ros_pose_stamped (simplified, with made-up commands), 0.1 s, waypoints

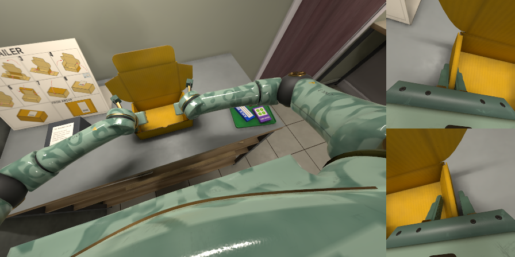R 519 -99 33, 60 0 -80, -2 -100 -1, 39. L 521 126 25, 58 0 -82, 0 -100 0, 9. Base. Camera 138 -19 546, 45 -14 -88, -30 -96 0
right_pose: {position: {x: 0.5188, y: -0.0990, z: 0.0333}, orientation: {x: -0.949, y: 0.009, z: -0.316, w: 0.001}}
right_gripper: {position: 0.0385}
left_pose: {position: {x: 0.5205, y: 0.1256, z: 0.0253}, orientation: {x: 0.953, y: -0.002, z: 0.303, w: 0.002}}
left_gripper: {position: 0.0093}
base: {forward: 0.0000, left: 0.0000, turn_left: 0.000}

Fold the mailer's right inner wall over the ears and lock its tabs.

right_pose: {position: {x: 0.5195, y: -0.1025, z: 0.0327}, orientation: {x: -0.950, y: 0.008, z: -0.313, w: -0.001}}
right_gripper: {position: 0.0000}
left_pose: {position: {x: 0.5192, y: 0.1253, z: 0.0181}, orientation: {x: 0.952, y: -0.004, z: 0.305, w: 0.003}}
left_gripper: {position: 0.0081}
base: {forward: 0.0000, left: 0.0001, turn_left: 0.001}
